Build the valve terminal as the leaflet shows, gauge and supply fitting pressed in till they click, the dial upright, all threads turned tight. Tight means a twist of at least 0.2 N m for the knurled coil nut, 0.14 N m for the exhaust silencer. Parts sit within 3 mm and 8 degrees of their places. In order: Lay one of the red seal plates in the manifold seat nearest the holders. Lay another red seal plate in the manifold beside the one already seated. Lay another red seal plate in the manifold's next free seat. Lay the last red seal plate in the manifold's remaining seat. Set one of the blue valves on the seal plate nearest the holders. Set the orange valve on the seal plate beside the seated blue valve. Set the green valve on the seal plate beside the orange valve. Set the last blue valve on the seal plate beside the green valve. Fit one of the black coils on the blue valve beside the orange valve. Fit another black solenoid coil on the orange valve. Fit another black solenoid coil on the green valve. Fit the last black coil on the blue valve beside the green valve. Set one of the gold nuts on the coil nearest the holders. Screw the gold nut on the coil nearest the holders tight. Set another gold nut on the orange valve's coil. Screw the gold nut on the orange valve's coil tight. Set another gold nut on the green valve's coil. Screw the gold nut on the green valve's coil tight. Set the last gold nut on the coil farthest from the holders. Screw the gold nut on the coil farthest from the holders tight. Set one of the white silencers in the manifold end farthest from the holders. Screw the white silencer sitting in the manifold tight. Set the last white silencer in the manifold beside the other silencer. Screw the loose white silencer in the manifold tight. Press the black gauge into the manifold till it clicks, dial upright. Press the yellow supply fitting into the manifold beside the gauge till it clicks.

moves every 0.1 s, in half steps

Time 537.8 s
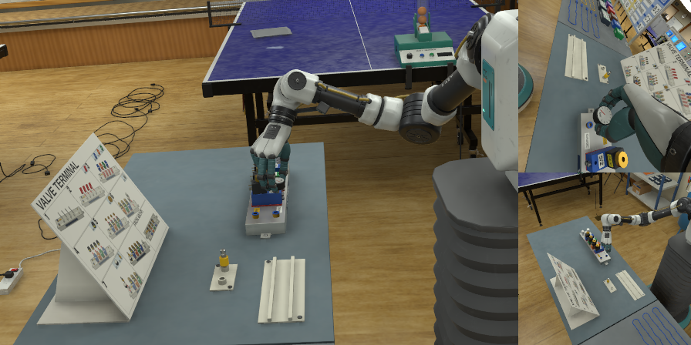C522 R497675660499600500445499416032t515524624i523571625m506571625r490542556l478541551e583643662

R501552496
R501534498
R502516499
R502502499500502500500
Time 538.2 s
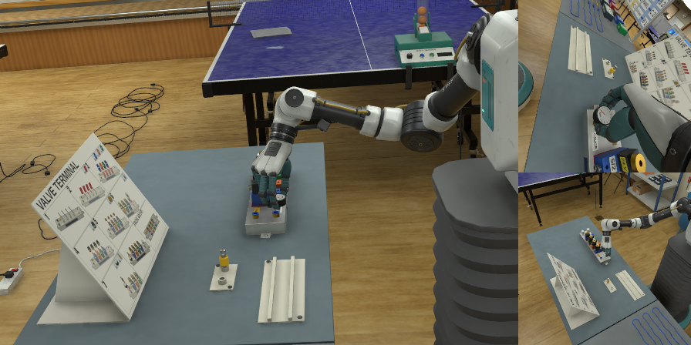C522 R497686660499600500445500416032t515524624i523571625m506571625r490542556l478541551e583646659

hold
R501496498
hold
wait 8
R499498502
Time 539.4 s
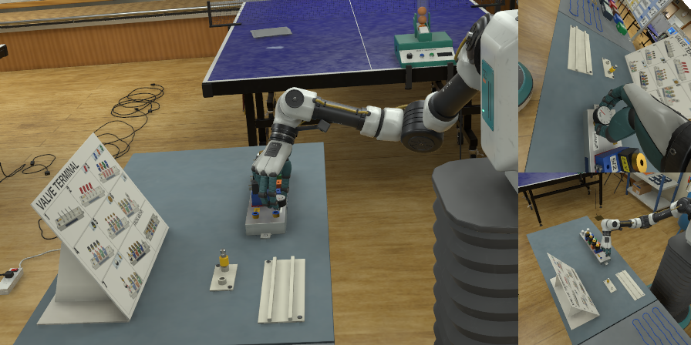C522 R497686660500600500445500417032t515524624i523571625m506571625r490542556l478541551e583646659

R496498507
R494500508502500499500
R494500508
R497502503
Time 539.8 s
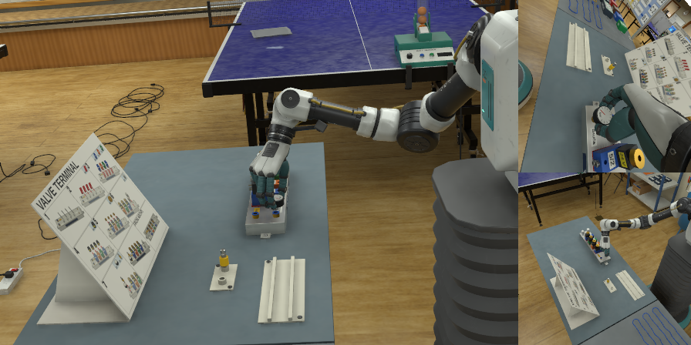C522 R495687663500600501445500417032t515524624i523571625m506571625r490542556l478541551e581646658

R500504500
R502506499
R502506499
R501506498
